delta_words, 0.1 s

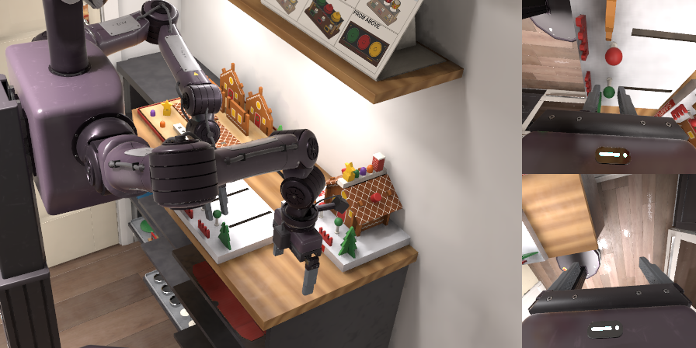R 121 977 1014, 0 100 0, 45 0 -89, 110. L -44 1104 1331, 19 94 -28, 84 -1 54, 32. Base. Camera 1169, 3 59 80, 100 -6 0

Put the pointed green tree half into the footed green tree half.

R right 0 tipaway 0 L right 3 up 20 away 8 ccw 1 B500500500
